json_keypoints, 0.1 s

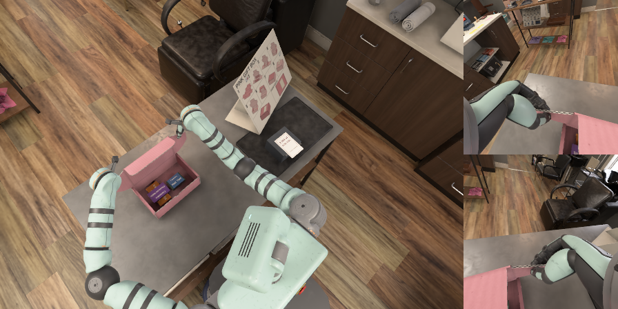R 650 -154 200, 4 47 -88, 66 -68 -33, 2, tips 12 30 103, 19 38 102, 3 51 105. L 652 150 199, 4 -47 -88, -66 -67 33, 4, tips 12 -30 103, 18 -39 103, 4 -53 105. Base. Camera 76 171 1252, 30 -35 -89, -70 -71 4
{"right": {"points": [644.5, -210.9, 305.5, 642.5, -147.0, 203.4, 657.0, -161.8, 196.2], "thumb": [11.6, 29.9, 103.3], "index": [19.0, 37.7, 102.5], "middle": [3.4, 51.2, 104.9]}, "left": {"points": [647.5, 206.6, 304.6, 644.3, 142.0, 202.8, 659.9, 157.8, 195.0], "thumb": [12.1, -30.1, 103.2], "index": [17.7, -39.5, 103.0], "middle": [3.8, -52.9, 104.8]}, "base": [0.0, 0.0, 0.000]}

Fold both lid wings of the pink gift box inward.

{"right": {"points": [644.3, -211.4, 305.9, 643.0, -148.1, 203.5, 656.1, -161.6, 196.9], "thumb": [16.7, 56.9, 90.3], "index": [16.0, 26.3, 95.9], "middle": [4.4, 39.2, 98.9]}, "left": {"points": [647.3, 207.3, 304.9, 645.3, 143.9, 202.5, 658.6, 157.4, 195.9], "thumb": [15.9, -50.8, 94.0], "index": [16.4, -29.1, 96.9], "middle": [3.8, -44.2, 101.1]}, "base": [0.0, 0.1, 0.000]}
